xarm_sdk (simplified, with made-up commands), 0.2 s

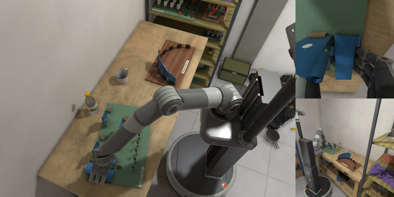R 682 371 37, 23 4 -97, 7 100 6, 62, tips 0 -44 176, 30 41 178, 0 41 178, -30 41 178. Base. Camera 361 697 1338, 9 -55 -83, -99 -15 0
arm.set_servo_cartesian([682.3, 371.1, 37.2, 176.6, 13.0, 175.1])
arm.set_gripper_position(344)
arm.move_thumb(0.0, -43.6, 175.9)
arm.move_index(30.3, 41.1, 178.1)
arm.move_middle(0.0, 41.3, 177.8)
arm.move_ring(-30.3, 41.3, 177.8)
base.move(0.0, 0.0, 0.0)

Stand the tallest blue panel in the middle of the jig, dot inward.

arm.set_gripper_position(288)
arm.move_thumb(0.0, -37.9, 175.9)
arm.move_index(30.3, 35.4, 178.1)
arm.move_middle(0.0, 35.6, 177.8)
arm.move_ring(-30.3, 35.6, 177.8)
base.move(0.1, 0.0, 0.0)
